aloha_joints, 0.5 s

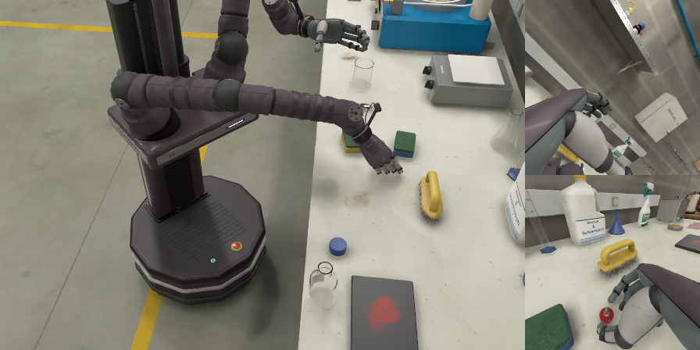R joints -29 83 29 42 94 -39 -76, 677 382 22, 14 56 -82, 97 -24 0, 21, tips 15 15 139, 15 68 141, 7 35 80, -9 32 70, -22 32 63. L joints -21 -28 -5 141 40 -40 28, 508 259 426, 90 -44 3, -44 -89 -9, 114, tips 15 24 137, 21 -109 141, 4 -109 141, -13 -110 136, -28 -111 118. Torso joints 527. Camera 1390 -688 1209, -56 43 -71, 61 79 -1
[-0.363, -0.492, -0.087, 2.457, 0.695, -0.692, 0.489, 1.00, 0.015, 0.024, 0.137, 0.021, -0.109, 0.141, 0.004, -0.109, 0.141, -0.013, -0.110, 0.136, -0.028, -0.111, 0.118, -0.506, 1.452, 0.500, 0.729, 1.644, -0.683, -1.320, 0.18, 0.015, 0.015, 0.139, 0.015, 0.068, 0.141, 0.007, 0.035, 0.080, -0.009, 0.032, 0.070, -0.022, 0.032, 0.063, 0.527]

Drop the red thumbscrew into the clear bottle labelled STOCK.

[-0.363, -0.492, -0.087, 2.457, 0.694, -0.692, 0.489, 1.00, 0.015, 0.024, 0.137, 0.021, -0.109, 0.141, 0.004, -0.109, 0.141, -0.013, -0.110, 0.136, -0.028, -0.111, 0.118, -0.508, 1.461, 0.497, 0.722, 1.641, -0.678, -1.317, 0.18, 0.015, 0.015, 0.139, 0.015, 0.068, 0.141, 0.007, 0.035, 0.079, -0.009, 0.032, 0.070, -0.022, 0.032, 0.063, 0.527]
